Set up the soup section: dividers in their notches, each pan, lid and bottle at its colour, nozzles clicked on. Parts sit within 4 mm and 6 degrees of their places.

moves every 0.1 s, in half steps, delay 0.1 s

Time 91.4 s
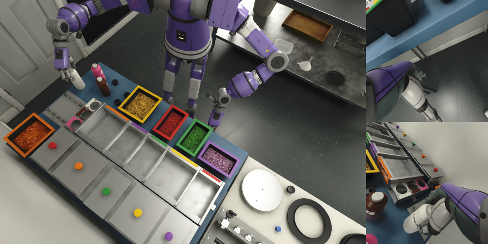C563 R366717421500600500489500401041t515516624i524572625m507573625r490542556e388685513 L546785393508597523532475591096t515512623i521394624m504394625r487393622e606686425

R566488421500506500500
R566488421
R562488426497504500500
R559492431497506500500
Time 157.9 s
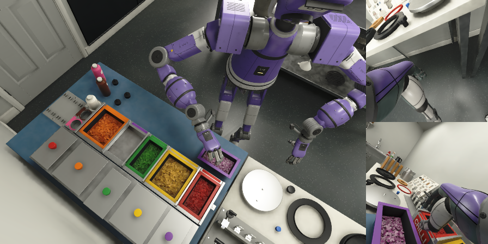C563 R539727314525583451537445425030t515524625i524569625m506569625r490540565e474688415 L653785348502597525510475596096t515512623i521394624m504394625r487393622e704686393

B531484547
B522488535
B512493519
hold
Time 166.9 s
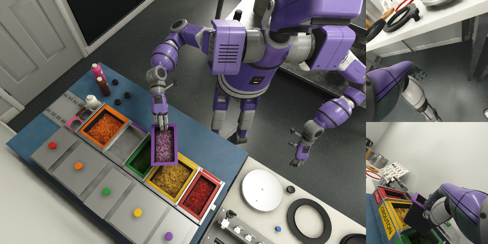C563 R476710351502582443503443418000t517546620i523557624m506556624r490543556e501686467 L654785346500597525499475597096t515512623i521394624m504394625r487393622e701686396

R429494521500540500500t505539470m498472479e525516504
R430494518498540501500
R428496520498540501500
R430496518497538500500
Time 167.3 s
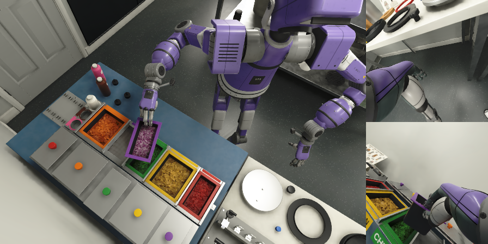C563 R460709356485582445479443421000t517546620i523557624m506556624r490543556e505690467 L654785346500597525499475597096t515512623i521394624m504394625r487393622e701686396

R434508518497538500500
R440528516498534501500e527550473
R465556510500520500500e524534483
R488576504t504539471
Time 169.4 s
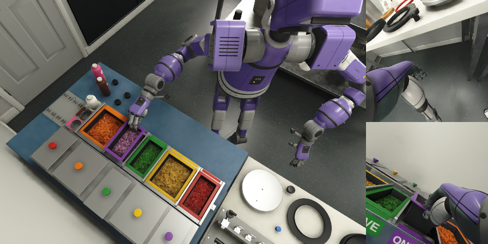C563 R447730360475582449453443432000t517546620i523557624m506556624r490543556e514703460 L654785346500597525499475597096t515512623i521394624m504394625r487393622e701686396

hold
hold
R500498500
R500500500
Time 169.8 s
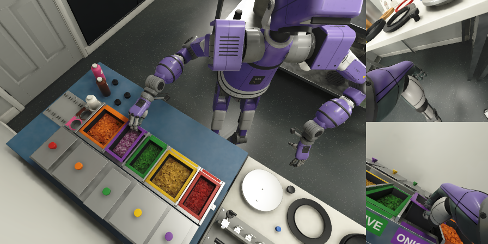C563 R447731359476583449452444432000t516546620i523557624m507556624r490543556e514704459 L654785346500597525500475597096t515512623i521394624m504394625r487393622e701686396

R500510500
R498518501498498501500
R493516505
R490508507
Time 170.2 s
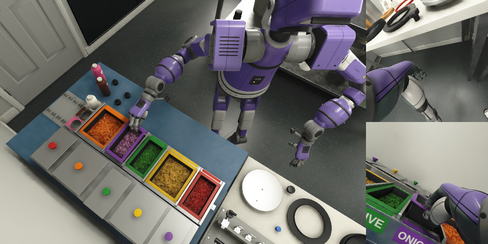C563 R446734360476582449453444432000t516546620i523557624m507556624r490543556e512702460 L654785346500597525500475597096t515512623i521394624m504394625r487393622e701686396

R493506505502500503500
R500508500505500507500
R503510498505498511500
R503510498507498510500t501530481i496478488m498477484
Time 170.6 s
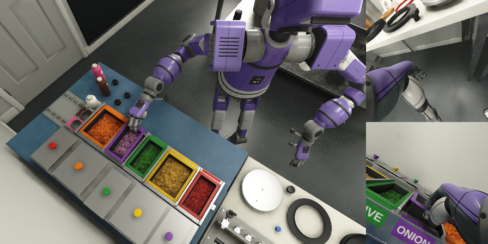C563 R445736360474583450454444431000t516546620i523557624m507556624r490543556e512703460 L654785346500597525499475597096t515512623i521394624m504394625r487393622e701686396

R503506500t500511495i499492497m499491496
Rt500499500i499500500m500501500
R500498500498500501500t500499500i499501500
Rt500499500i500502500m500501500
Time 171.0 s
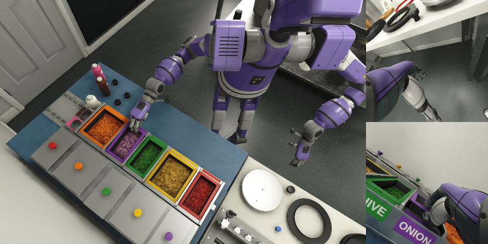C563 R446737360471583453457445429000t516543621i523559625m506558625r490543556e513704459 L654785346500597525499475597096t515512623i521394624m504394625r487393622e701686396

R500500500t500499499i500502499m500501499
Rt500493500i500506499m500505499r500499502
Rt499484502i500512501m500512500r500499505
Rt499482503i501510501m500510501r500499505
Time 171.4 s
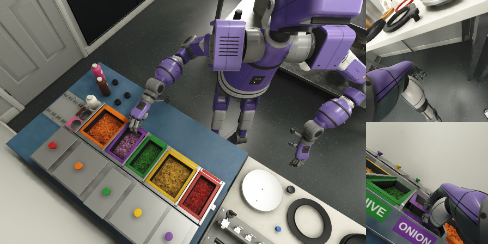C563 R446737360471583452457444429010t516537621i523563624m506562624r490542557e513703459 L654785346500597525499475597096t515512623i521394624m504394625r487393622e701686396

Rt499482503i501504501m500505501r500499506
Rt499482503i500499500r500499505
R501504502t499482503r500499504
R502504503t499481503i500499500
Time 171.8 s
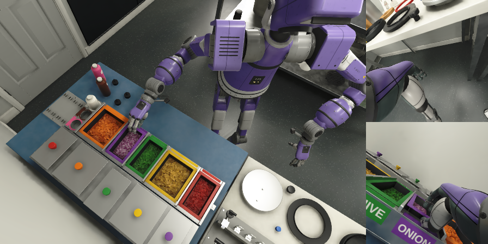C563 R446736360471583452457444429024t516530622i524570625m506569625r490541564e513703459 L655785346500597525499475597096t515512623i521394624m504394625r487393622e701686396

R503502505t499481503
R503502508t499482502
R503502508t499482502
R505502507
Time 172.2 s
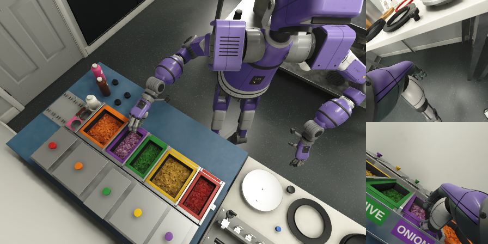C563 R446735360471583452457444429030t516524624i524569625m506569625r490540566e514703460 L655785346500597525500475597096t515512623i521394624m504394625r487393622e701686396

R503500505t498485501
R503500505t499488501
hold
Rt500504500
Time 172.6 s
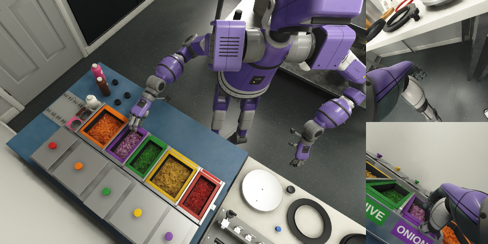C563 R447734361471583452457444429043t514512626i524569625m506569625r490540566e515703461 L654785346500597525500475597096t515512623i521394624m504394625r487393622e701686396

Rt501512499
Rt501512499
R499496498
R500480493t500505499
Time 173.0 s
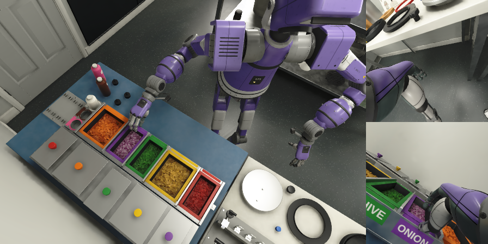C563 R447734361471583452457444429034t515521625i524569625m506569625r490540566e515703461 L654785346500597525500475597096t515512623i521394624m504394625r487393622e701686396

R501464477504498499500t500499499i500503500m500504500
R506466444510492497500t500496500i500506500m500506500
R510474411514486495500t500495500i500505500
R510480394518486494500
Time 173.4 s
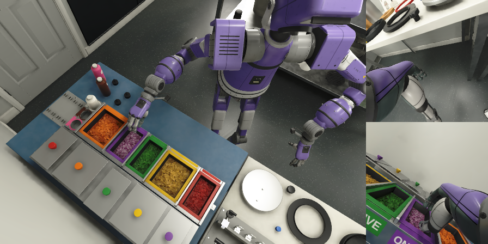C563 R448728353474586455459448425038t515521624i524573625m506574625r490540566e509708452 L655785346500597525499475597096t515512623i521394624m504394625r487393622e701686396

R510482390518486494500
R511480389518486494500
R513480387518484494500
R512482390519484496500
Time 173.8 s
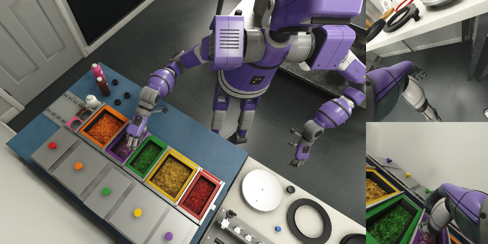C563 R450725330483592465466461415041t515519624i524575625m506575625r490540566e491709431 L654785346500597525499475597096t515512623i521394624m504394625r487393622e701686396

R512482390519484496500
R514482389518486494500
R513482387518486494500e447456381
R512482390518484494500e460452376
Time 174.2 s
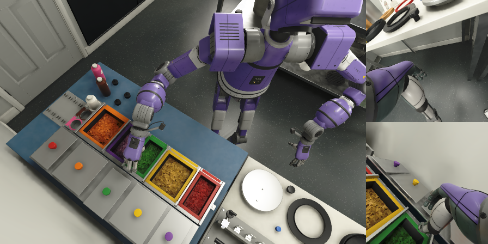C563 R453721307490597477474475407041t515519624i524575625m506575625r490540566e477701407 L654785346500597525499475597096t515512623i521394624m504394625r487393622e701686396

R512482390517484493500e475450373
R512482390517486493500e497452369
R512484386518486494500e519452358
R514482389515484494500
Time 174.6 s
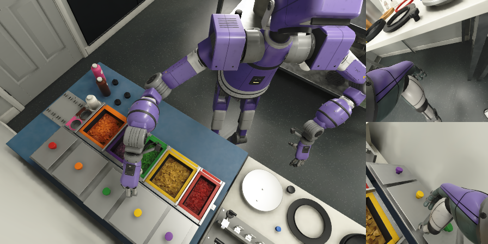C563 R455718285496599490483490402041t515519624i524575625m506575625r490540566e475690379 L654785346500597525499475597096t515512623i521394624m504394625r487393622e701686396

R516488398514484495500
R515502425510488497500
R514518458
R507520483500498500500
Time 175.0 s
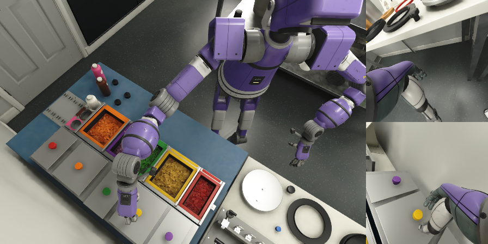C563 R457717267500600500492500400041t515519624i524575625m506575625r490540566e483681359 L655785346500597525500475597096t515512623i521394624m504394625r487393622e701686396

hold
hold
hold
hold
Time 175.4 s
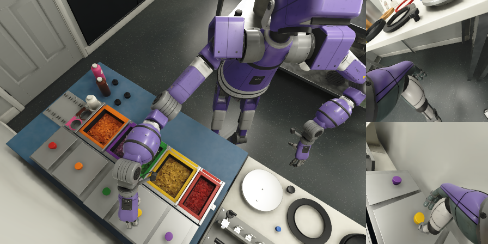C563 R457718266500600500492500400041t515519624i524575625m506575625r490540566e483681358 L654785346500597525500475597096t515512623i521394624m504394625r487393622e701686396

R502500499
hold
R502502499
hold
hold
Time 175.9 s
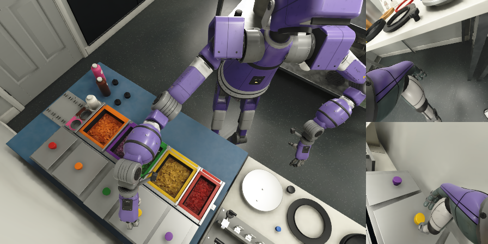C563 R457719266500600500492500400041t515519624i524575625m506575625r490540566e484681358 L654785346500597525499475597096t515512623i521394624m504394625r487393622e701686396

hold
R499518498500498500500
R499536498t500503500i500498500m500497500
R500540500t500504500i500496500m500495500
R500530500t500501500i500501500m500499500
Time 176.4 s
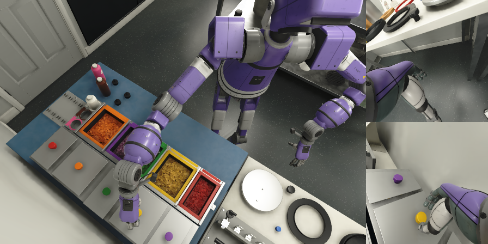C563 R457723266500600500493500400038t515520624i524574625m506573625r490540566e485682358 L654785346500597525499475597096t515512623i521394624m504394625r487393622e701686396

R500518500t500506499i500498500m500498499
Rt500502500m500499500
Rt500504500i500498500m500497500
Rt501508498i499496499m500495499r500500497
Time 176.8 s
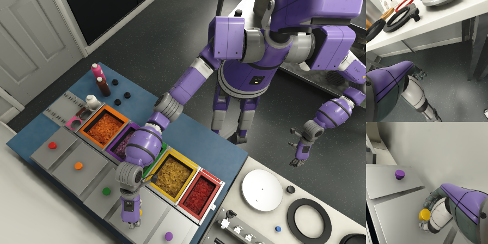C563 R457727266500600500493500400032t515524624i524571625m506571625r490540566e485683358 L654785346500597525500475597096t515512623i521394624m504394625r487393622e701686396

Rt501514497i499493499m500492498
Rt501514496i499493499r500500497
Rt501512497i500494499m499492498r500500497
Rt501513497i500494499
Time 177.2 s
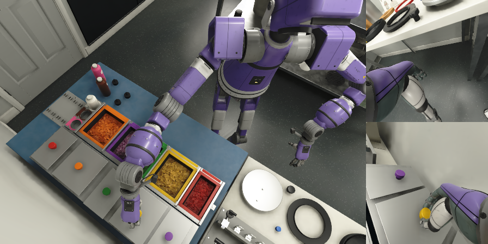C563 R457727266500600500493500400023t516530623i523568625m507567625r490540562e485683358 L654785346500597525499475597096t515512623i521394624m504394625r487393622e701686396

Rm500492498r500500497
Rt501514496i499494498m500492497r500501497
Ri499493498m500491497
hold
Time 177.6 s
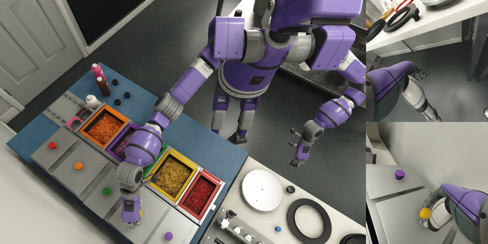C563 R457727266500600500493500400022t516530624i524567625m506567625r490541558e485683358 L654785346500597525499475597096t515512623i521394624m504394625r487393622e701686396

Ri499493499r500501498
hold
R498500501
Rr500501499
hold
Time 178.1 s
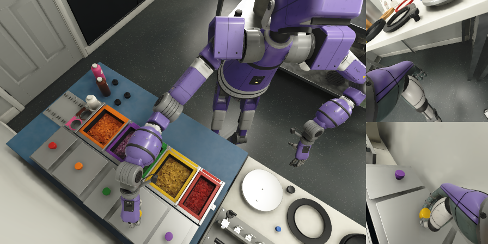C563 R457727266500600500493500400022t516530624i524567625m506566625r490542556e485683358 L654785346500597525500475597096t515512623i521394624m504394625r487393622e701686396

hold
R505482507
R512468516
R530468538
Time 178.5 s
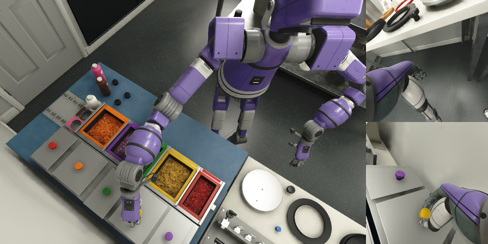C563 R458723267500600500493500400022t516530624i524567625m506566625r490543556e483684360 L654785346500597525500475597096t515512623i521394624m504394625r487393622e701686396

R550480563502498499500
R560488577
R563492581
R563494581
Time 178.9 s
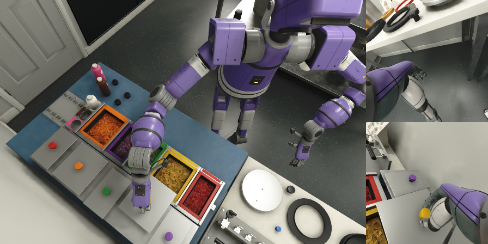C563 R470720282499600500494500400022t516530624i524567625m506566625r490543556e477692377 L654785346500597525500475597096t515512623i521394624m504394625r487393622e701686396

R563494581502498499500
R567494583
R563498581502498499500
R556514571
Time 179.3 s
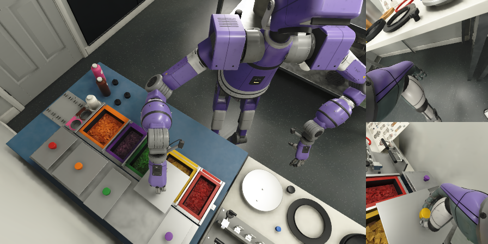C563 R483719299499600500495500400022t516530624i524567625m506566625r490543556e474695392 L654785346500597525500475597096t515512623i521394624m504394625r487393622e701686396

R544534557502498499500
R527542535
R512538513
R503524500
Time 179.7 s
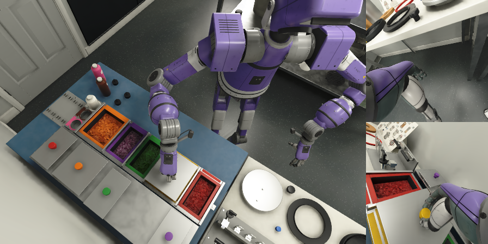C563 R490727307499600500495500400022t516530624i524567625m506566625r490543556e475699401 L654785346500597525499475597096t515512623i521394624m504394625r487393622e701686396

R500510500
hold
hold
R497512500496500498500
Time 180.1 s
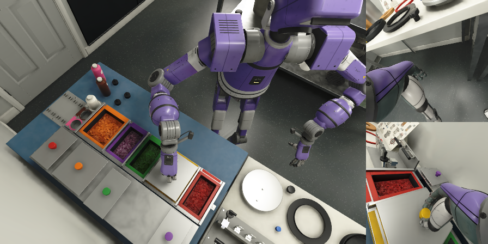C563 R490728307500600501495501400022t516530624i524567625m506566625r490543556e476699401 L654785346500597525499475597096t515512623i521394624m504394625r487393622e701686396

R493526497495500496500
R494530499
R499520498499500498500t500514496i499493498
R504510499
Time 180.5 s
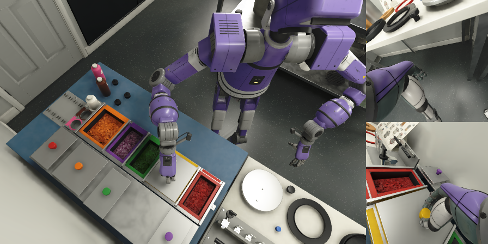C563 R489733306502600498495498400022t516530624i524566625m506566625r490543556e477702403 L654785346500597525499475597096t515512623i521394624m504394625r487393622e701686396

R507504503t500511498i499495499m500493498
Rt500504499i500498499m500498499
R503502500t500499500i500501500m500501500
Ri500501500m500501500
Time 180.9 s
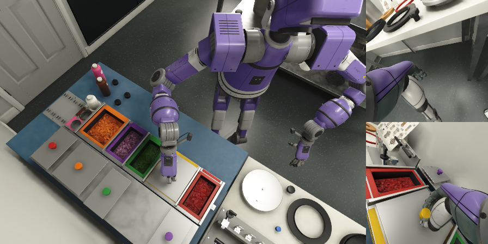C563 R490734306502600498495498400024t516528624i524567625m506567625r490543556e478702403 L654785346500597525500475597096t515512623i521394624m504394625r487393622e701686396

Rt500498500i500502500m500502500
R500500500t500498500i500503500m500502500
Rt500497500i500503500m500503500
Rr500499502
Rt500497500r500499505
Ri500501500r500497506
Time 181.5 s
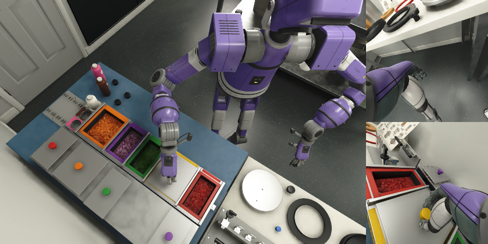C563 R490734306502600498495498400032t515525624i524571625m506571625r490542557e478702403 L654785346500597525500475597096t515512623i521394624m504394625r487393622e701686396

Rt500498500r500498506
Rr500499505
hold
Rr500500502
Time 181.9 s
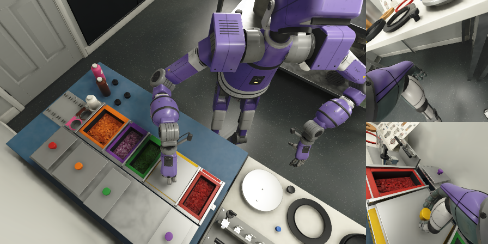C563 R490734306502600498495498400034t515523624i524572625m506571625r490540564e478702403 L654785346500597525500475597096t515512623i521394624m504394625r487393622e701686396

hold
R500496500
R499478496
R500458486t500496500i500503500m500504500
R499450454
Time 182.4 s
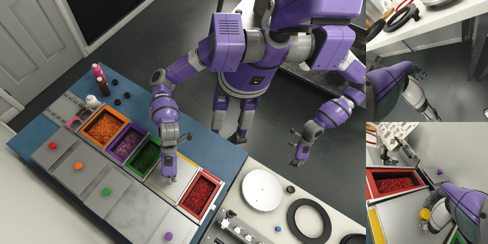C563 R490731306502600498495498400035t515522624i524572625m506572625r490540566e477700401 L654785346500597525499475597096t515512623i521394624m504394625r487393622e701686396

R499456422e509488413
R497466396501502502500
R497476389
R497480386500502500500
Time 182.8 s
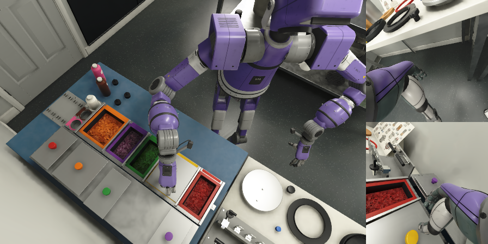C563 R489722289501600499495499400041t515519624i524575625m506575625r490540566e480697380 L654785346500597525499475597096t515512623i521394624m504394625r487393622e701686396

R499480388498502501500
R500482390500502503500
R497482386500502503500
R499482388
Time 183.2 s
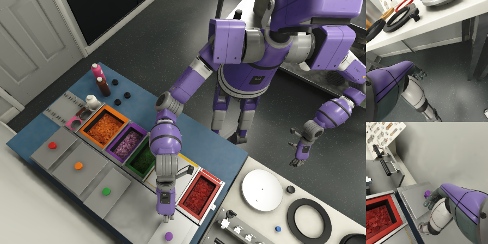C563 R488718265501600500494500400041t515519624i524575625m506575625r490540566e490689358 L654785346500597525499475597096t515512623i521394624m504394625r487393622e701686396

R498486398498502501500
R499504427
R501520460
R500522483
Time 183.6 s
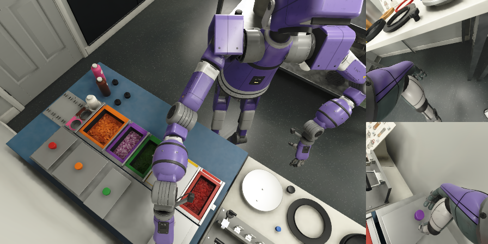C563 R488717247501600501493501400041t515519624i524575625m506575625r490540566e501677343 L655785346500597525499475597096t515512623i521394624m504394625r487393622e701686396

hold
hold
hold
hold
